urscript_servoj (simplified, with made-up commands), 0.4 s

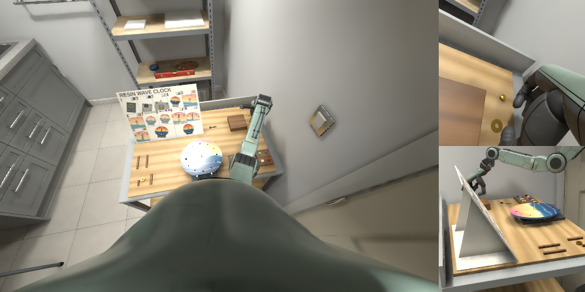R joints 22 38 66 5 -68 -8, 772 -247 56, -2 0 -100, 97 -25 -2, 22, tips 22 27 129, 23 83 130, 8 53 90, -13 48 80. Torso joints 643. Base. Camera 99 -3 789, 53 -2 -85, -4 -100 0
servoj([0.3911, 0.6591, 1.1604, 0.0869, -1.1952, -0.1483])
rq_move(206)
set_thumb([0.022, 0.027, 0.129])
set_index([0.023, 0.083, 0.130])
set_middle([0.008, 0.053, 0.090])
set_ring([-0.013, 0.048, 0.080])
set_torso([0.643])
set_base([0.000, 0.000, 0.0000])

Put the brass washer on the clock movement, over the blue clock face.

servoj([0.3889, 0.6468, 1.1554, 0.0830, -1.1695, -0.1490])
rq_move(215)
set_thumb([0.022, 0.029, 0.129])
set_index([0.023, 0.081, 0.130])
set_middle([0.008, 0.052, 0.090])
set_ring([-0.013, 0.048, 0.079])
set_base([0.000, 0.000, 0.0002])
